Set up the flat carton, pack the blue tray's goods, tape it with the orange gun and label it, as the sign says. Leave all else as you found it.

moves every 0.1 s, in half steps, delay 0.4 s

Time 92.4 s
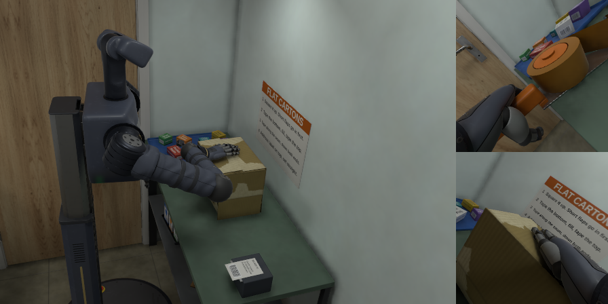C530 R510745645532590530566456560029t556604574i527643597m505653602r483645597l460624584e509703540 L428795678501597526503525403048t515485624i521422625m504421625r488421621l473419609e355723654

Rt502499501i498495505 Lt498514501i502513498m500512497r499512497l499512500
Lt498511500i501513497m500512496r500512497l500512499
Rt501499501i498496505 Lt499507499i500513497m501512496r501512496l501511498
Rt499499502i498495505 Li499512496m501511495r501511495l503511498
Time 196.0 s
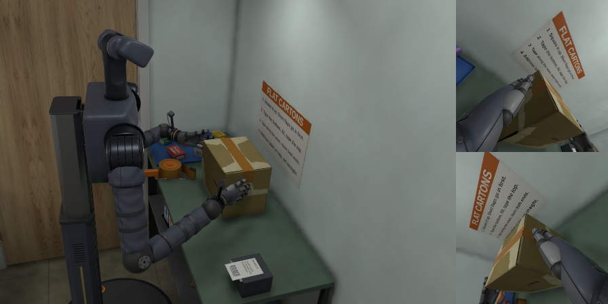C530 R517739604475503597594525523029t556604574i527643597m505652604r482645598l460625583e448744496 L487743681545501411411493455029t559397574i527357598m504349605r483360602l461380589e392744652

R493500518m500502498 L519500449e473494497
R490500524 L515500460e479494498
R489498529m500502497 L510500469
R491500526m500501499 L508500476
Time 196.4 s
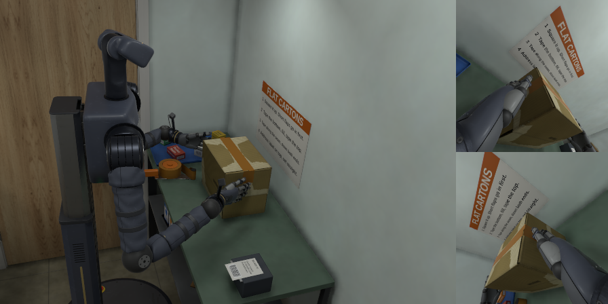C530 R516739606475503597594525523029t556604574i527643597m505652604r482645598l460625583e448744498 L490743674545501411411493455027t556396574i526361603m504347602r482356597l461380588e391745649

R494482522499498506500m500499501 L508480480497500505500
R499450516497496517500r500499501 L508448486493502516500i500499498r500501501
R503430516493496526500m499496505e534504536 L509430492490506524500i501500499m501503504r501501502
R507432515492494530500i500497504m500496505e558496525 L511432496487508529500i501500499r501501502
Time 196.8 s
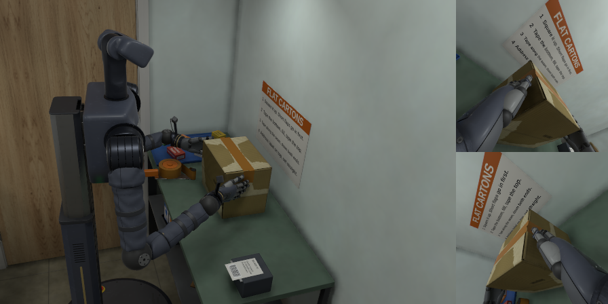C530 R514739610476503597594525523031t556604574i527644597m505656599r482645598l460625583e447746502 L493743666545501411411493455029t556396574i526358599m504346601r482356597l461380589e387744649

R511440516492494534500m500495505r501497503e574490522 L516442497486508533500i501501499m501504505
R513448516490494534500i501497504m500495506r501497504e580484521 L518448497486508533500i501503502m501505507r501502503
R513456516490494534500i501496504m500494506r501497504e584476514 L520454496486508533500i501501499m501506507
R514460518492492534500m500493506r501497504e584472514 L520458498486508533500i501504502m501506508r500503504
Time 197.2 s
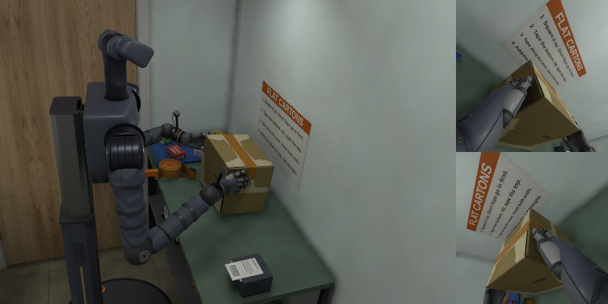C530 R515731612477505597591536520033t556604574i526646594m504658597r482647595l460625583e448747509 L494734664547502412414482453032t556396574i526356596m504343598r482354595l460380589e383742653

R516466519493492536500m500493507r501497503e581470517 L520464498486506533500i501501498m500506507
R518472521493492536500m500494505e580464515 L522468500484506532500
R520478520493494536500m500494504e574462514 L524474499484508532500i501499496m500507508r500504504
R520482519495494536500m500494505e564464516 L527478501484508532500i500498499m501509510
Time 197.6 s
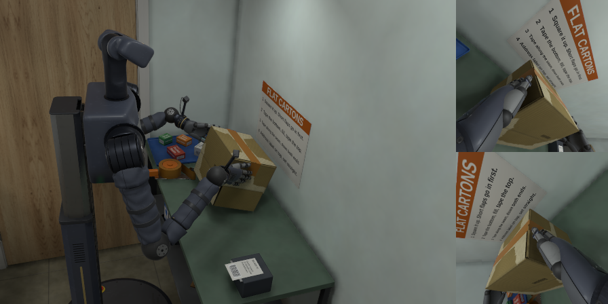C530 R520721614477508597580558514032t556604574i526644596m504656598r482646596l460625583e462745513 L498723666546506411421458456032t556396574i527356596m505343598r483353596l460380589e384735669

R520490519495494536500m500493507r501497504e560462513 L529486501482506532500m501508509
R522498520495494536500m500493508e552462516 L529494501482506532500i499501504m501507507r501503503
R523502522495496536500i500496504m500492509r500496505e541470525 L529500501482506532500m501509508
R523506522495496536500i500496505m499492509r500496504e536472528 L531502502482506532500m501507507
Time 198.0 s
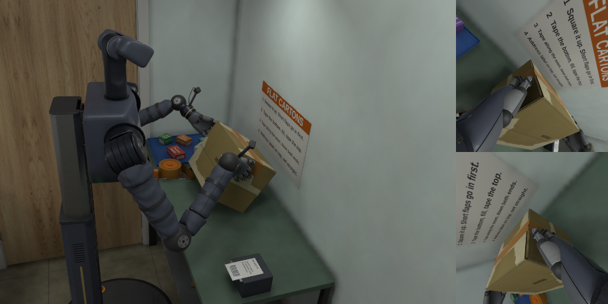C530 R525715616475510596563578508031t556604574i527644596m505656597r482646596l460625583e479737516 L502717668544509411434436461031t556396574i528356594m504344599r482354596l460380589e391728684

R523514522495496536500i500496505m499492510e537468521 L533508502480506532500m501508508
R525520522497496535500i500496505m499492510r500496504e536464515 L533516504480504532500i500501501m501510508
R525528522497496537500i500496504e533464514 L533522502482502532500i500502502m500509508
R527530521497498537500e529468523 L535526501481502530500r500503504
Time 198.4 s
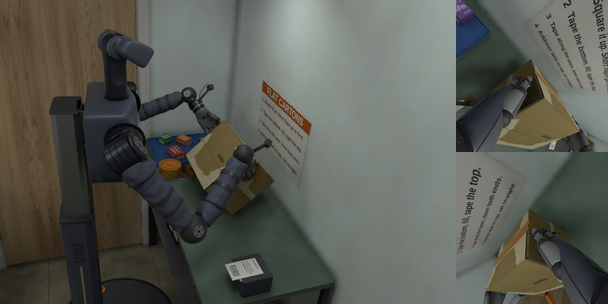C530 R531715618473512595541591500031t556604574i527644596m505655597r483646596l460625583e491729519 L508716670541512410453418467031t556396574i527355595m504344600r482355597l460380588e401720695

R527534521495500536500i500497503m499491510 L535532501479504530500m500510509r500504505
R525542522495500536500m499491510 L535538501479504530500m500510510
R525554524497500537500 L537550503479502530500i499502503m500510511
R525568524497500537500m499491511 L537564503479500530500m500510511
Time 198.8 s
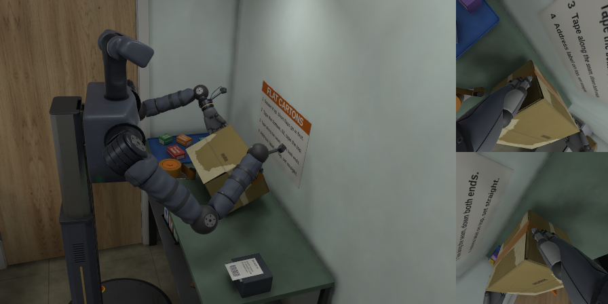C530 R537721621469514594517598492030t556604574i527643597m505655599r482645597l460625583e499721522 L514720673538514409475406475031t556396574i527356596m505345598r482354596l460379588e413715700

R516560519498500529500 L528556499482500524500
R503534516503500516500i500498503m499490512 L517534491488500511500m500510511
R497514505m499490511 L503512495m501511512
R498508488i500501500m500488512 L495502505i500501502m501511512
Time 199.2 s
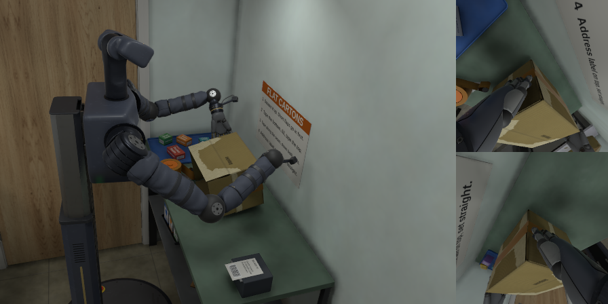C530 R544731623466514593493598483030t556604574i527642598m505655600r482644598l460625583e503715530 L521729676534514407499401485030t556396574i527356596m505346598r482355597l460379588e426714699

R505506475i500502498m499492507r500502499 L492502522m500512513r501502503
R513504463i500502497m498496503r500503497 L491500536m500511511r500501501
R512500465m499500499 L488496535i500499498r500498498
R504498481i500501498m500506494r500502497 L491496518m500495496r500500499
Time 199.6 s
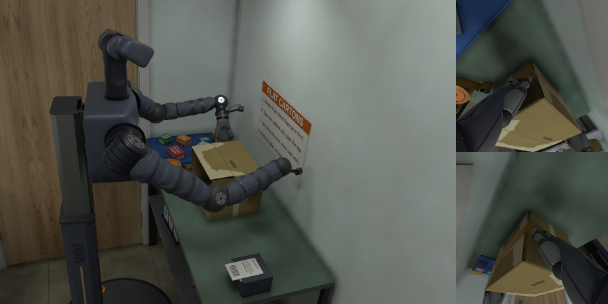C530 R547739624464514592482596478028t556604574i527641600m505652604r482642600l460625583e505711536 L524737678532515406512401488029t556396574i527357597m504347601r482356599l460379588e434714697

R501498494m501508492r500503497 L497498505i500499499m500491492r499496495l500498497
Rm501507493 Lm500490491
Lm500494493
R499504494503500495500r500502498 L494502503503500493500
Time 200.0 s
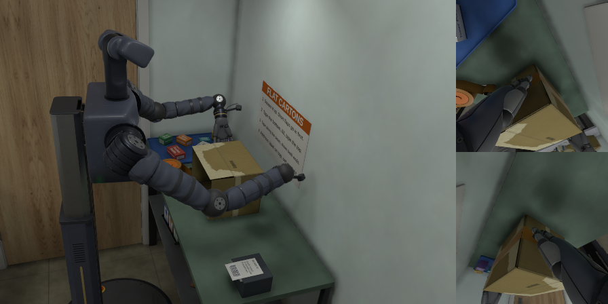C530 R549740618464511593480596481025t556604574i527643598m503645611r482643600l460625583e505713532 L522738684532511406510401492023t556396574i526357598m505358613r483359602l460379588e433713698

R493508483509500484500m500501499r500500499 L483506507507500482500r500497496
R488510478515500475500r500501499 L475510507511500473500r500501500
R488512480519500470500 L474512501512500469500r500497496
R487514484518500468500r500501498 L475514497512500467500
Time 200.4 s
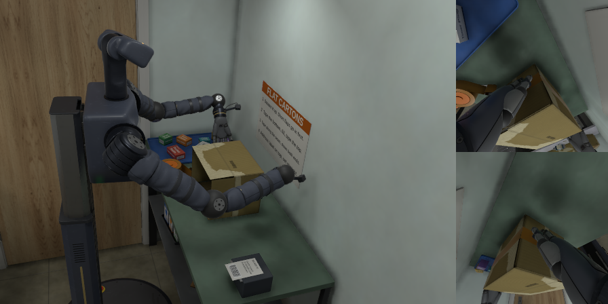C530 R549739617464510593480596482029t556604574i527643597m504653603r482645597l460625583e505713531 L521737684533510406510401492029t556396574i526356597m505348604r482358601l461379588e433713698

R487514486518500468500r500501498 L477516496512500467500
R489514486518500468500r500500499 L479516496512500467500
R491514485517500470500r500499501 L478514494512500467500
R491514485517500470500 L476514492512500467500
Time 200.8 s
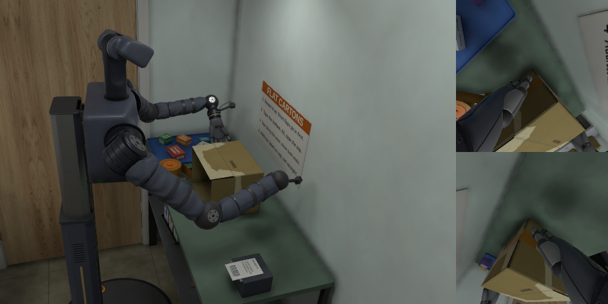C530 R548742613466507594496600491030t556604574i527643597m504654602r482646597l460625583e499721523 L517739685534511407493401485030t556396574i526356597m505347602r483360603l461379588e422715699

R491516485516500468500e465524468 L476516492510500467500
R491516485516500468500 L478516492510500467500
R491514487516500468500 L478516492512500467500
R491514487516500468500 L478516492512500467500
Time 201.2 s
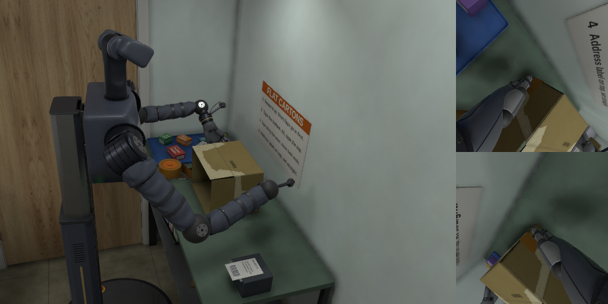C530 R545744610467503594520598504030t556604574i527643597m504654602r482646596l460625583e491728516 L513743684537511408469408476030t556396574i526356597m505347602r483358601l461379588e410719697

R489514488516502468500 L478516492510500467500
R488512488516502468500 L478516490510500467500
R486514489514502469500 L478518490512500467500
R484512491514502467500 L480518490512500467500
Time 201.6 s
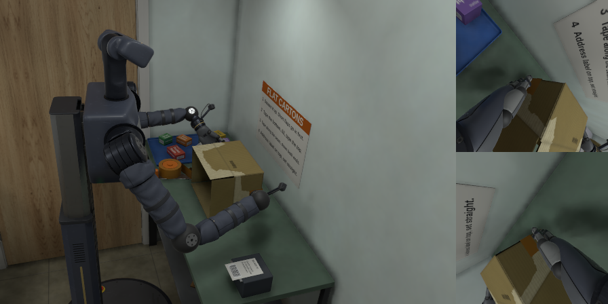C530 R543748607466499594542589516030t556604574i527643597m504654602r483645598l460625583e483734510 L508746683539510409447421469030t556396574i526356597m505347602r483358601l461379588e399725690

R478512494512504467500 L480518490510500467500
R473510497512506467500 L480518490510500467500
R465510499510506466500 L478518490512500465500
R456510503508506466500 L477518488512500465500
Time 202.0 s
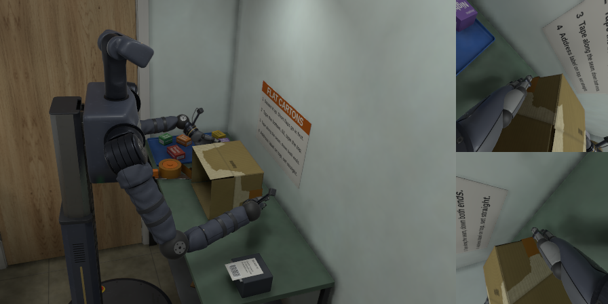C530 R541750605467496594562574525030t556604574i527643597m504654602r483645598l460625583e474739507 L503750681542508409430439463030t556396574i526356597m505347602r483358601l461379588e393731681

R446508506506508466500 L479518486512502467500
R435506511504508467500 L479518488512502467500
R424504517502510467500 L479520488510502467500
R436502517501508473500 L484516489507500474500
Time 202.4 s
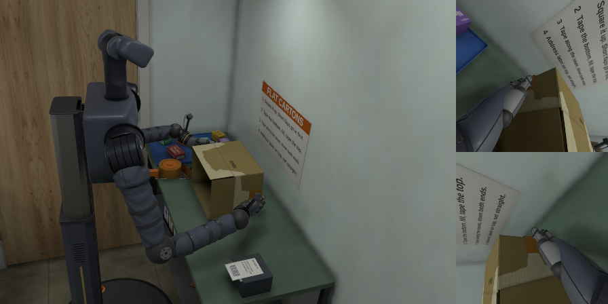C530 R535753604469497595580553528030t556604574i527643597m504654602r483645598l460625583e463743506 L499753679543505410417462458030t556396574i526356597m505347602r483358601l461379588e390738669

R467500508 L493508495504500487500
R494500501500502498500
R502500500
hold
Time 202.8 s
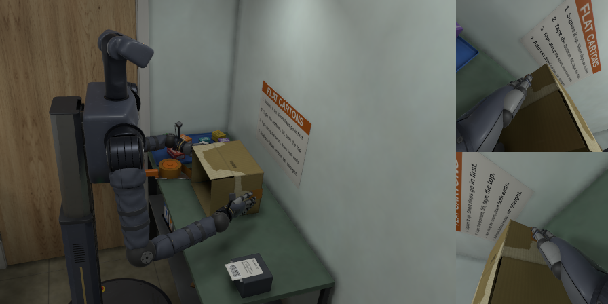C530 R522754606475501597592530524030t556604574i527643597m504654602r483645598l460625583e447747506 L494757676543501410411487457030t556396574i526356597m505347602r483358601l461379588e391742659

hold
hold
R496500513 L506498487
R495500525 L511498473
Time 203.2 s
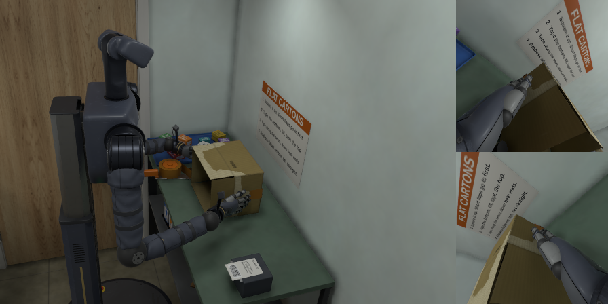C530 R518755607477503597594525521030t556604574i527643597m504654602r483645598l460625583e442747506 L493758676543500410410493457030t556396574i526356597m505347602r483358601l461379588e392743657

R492500530 L512500467
R489500529e508500509 L510500469
R489498527e515498501 L509500474
R492492522500498502500m500500499e513500502 L508492476500500502500
